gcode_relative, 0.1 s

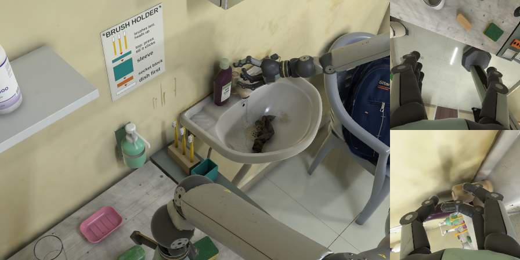R 720 -373 187, 89 32 -33, -31 -11 -94, 8, tips 0 -42 145, 23 24 148, 0 -16 121, -23 22 146. L 458 444 340, 0 0 -100, 0 -100 0, 126, tips 0 76 145, 23 -74 147, 0 -74 147, -23 -74 147. Base. Camera 233 755 1259, 34 -57 -75, -85 -53 1

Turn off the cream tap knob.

T1 G91 G1 X-0.1 Y0.9 Z0.3 A0.0 B0.0 C-1.7 S8.6
T2 G91 G1 X-0.1 Y0.4 Z-0.1
